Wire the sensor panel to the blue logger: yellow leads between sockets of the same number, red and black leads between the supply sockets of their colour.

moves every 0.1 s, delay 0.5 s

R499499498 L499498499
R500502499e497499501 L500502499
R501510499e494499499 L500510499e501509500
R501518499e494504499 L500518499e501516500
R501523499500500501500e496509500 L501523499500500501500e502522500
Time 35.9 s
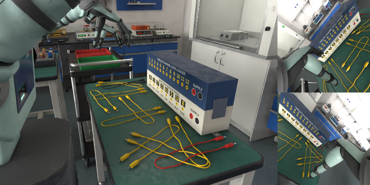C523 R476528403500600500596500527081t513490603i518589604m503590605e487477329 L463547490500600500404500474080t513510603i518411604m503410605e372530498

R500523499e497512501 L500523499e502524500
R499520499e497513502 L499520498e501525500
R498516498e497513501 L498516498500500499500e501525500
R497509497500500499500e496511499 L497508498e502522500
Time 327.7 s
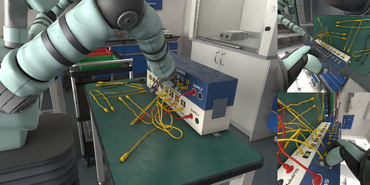C523 R535578435564575518478495597010t513524605i513555605m506536562e488501351 L462516523551571549468463587008t512475604i513446605m506463563e375514532

Rt500505500i501496500
Rt500500499i501495500
Rt500505498i500495499
Rt500510497i501491497m500500498
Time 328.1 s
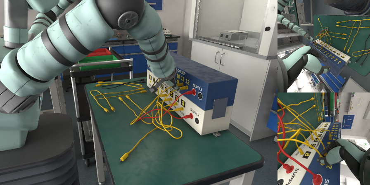C523 R535578435564575518478495597001t513530605i513551605m506536562e488501351 L462516524551571549468463587008t512475604i513446605m506463563e375514532

Rt501514495i502488495m500500497
Rt501514496
Rm500500497
Rm500500497
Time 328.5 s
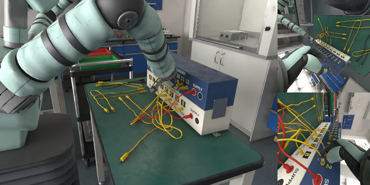C523 R535578435564575518478495597000t513531605i514548606m506536562e488501351 L462516523551571549468463587008t512475604i513446605m506463563e375514532

hold
Rm500500497
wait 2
Rm500500498
R500498499500500501500
R501498499499499503500
R502497500499499504500m500501498
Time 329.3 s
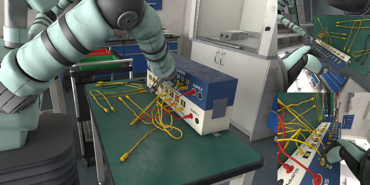C523 R535578435564575518478495597000t513533605i513547606m506537556e488501351 L462516523551571549468463587008t512475604i513446605m506463563e375514532

R504497500499499503500
R506498501
R507499501
R509500501
R510500501
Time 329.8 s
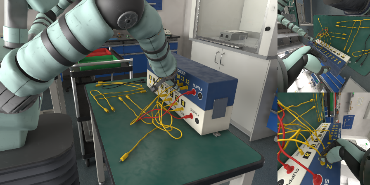C523 R535577435562577518477495597000t513533605i514547606m506537554e488501351 L462516523551571549468463587008t512475604i513446605m506463563e375514532

R510500502
hold
hold
hold
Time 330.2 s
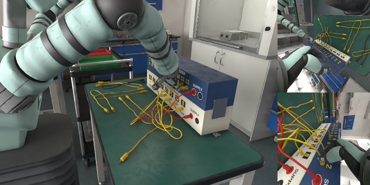C523 R536577435560578518477495597000t515533605i514547605m506538553e488502351 L461516523551571549468463587008t512475604i513446605m506463563e375513532

R504501499
R502501498
R499500498
R497499497
hold
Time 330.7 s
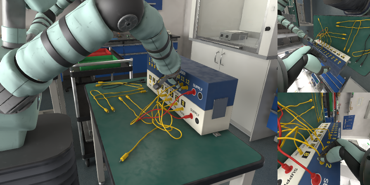C523 R537577435559578518476495597000t515531606i514545605m506538552e489503352 L462516523551571549468463587008t512475604i513446605m506463563e375513532

hold
hold
Rt501512496i502491497m500500501 L500502496500497500500
Rt500504498i500498499m500500503 L502508494499494499500
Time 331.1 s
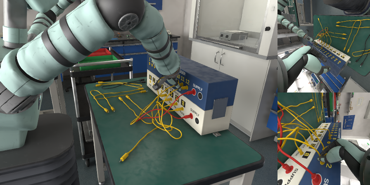C523 R536577435560578518477495597000t514532605i514546605m506538552e488502352 L462516524551571549468463587008t512475604i513446605m506463563e375513532

Rt500496499i499505500m499499507 L505515491498491499500
Rt500492499i499507500m499499508 L507520488498487499500
Rt499492499i499507500 L508525486497484498500
Ri500504500m500499503 L509528485497483497500
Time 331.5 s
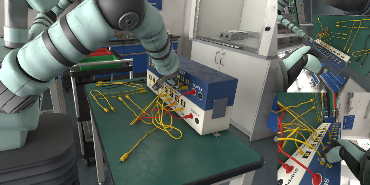C523 R536577435560578518477495597000t513532605i514546605m506538552e488502351 L462516523550571549467463587008t512475604i513446605m506463563e375514532

R497495498t500498500m500500502 L509529485497482497500
R495490497 L509529485497482498500
R492482497499500500500 L509528484497482497500e513493499
R489474496498500501500 L509528484497482497500e516491498
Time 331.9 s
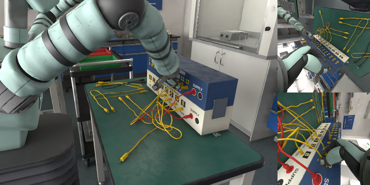C523 R536577435560578518477495597004t513528604i513552605m505537560e488502351 L465525520543572555452466581008t512475604i513446605m506463563e375515533

R487465494496499501500 L509528485498482497500
R486459493493499501500 L509529485498482496500
R486453493490499501500 L509529485498482496500
R485449493489499501500e466471508 L509530486498482496500
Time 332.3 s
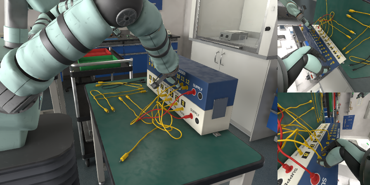C523 R535574434560578518477495597009t513524604i513554605m505537563e487500351 L469538514529573562430472566008t512475604i513446605m506463563e377515533

R484448492488499501500e471479501 L509529487498482496500
R484448490488498501500e477485497 L508529487498482496500
R483449489488498501500e483490495 L507531488499482496500
R482449489488499501500e489494496 L507531489499482496500
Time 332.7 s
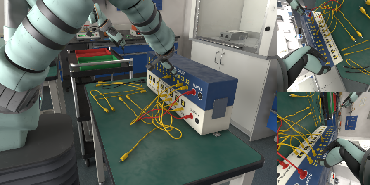C523 R529559432559580513476503597009t513524604i513554605m505537563e476488352 L473552508514574566413477545008t512475604i513446605m506463563e385511532

R482449490488499501500e493496498 L506531490499482496500
R483450490488499500500e497498501 L506531491500482496500
R483454491489499500500e499499505 L505532492500482496500
R485459492490499501500e501501508 L505532492500482495500
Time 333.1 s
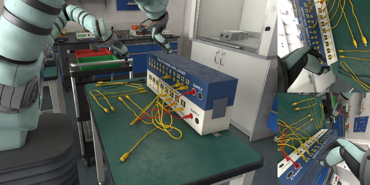C523 R522537428557582500473519594009t513524604i513554605m505537563e462477352 L476566502500575566403483519008t512475604i513446605m506463563e401508529

R489469494492499500500e504502508 L505531492501482495500
R493480496495499500500e505502506 L505531492501482496500
R496490497e504502504 L505529492501483497500
R498496498 L504526493501485497500
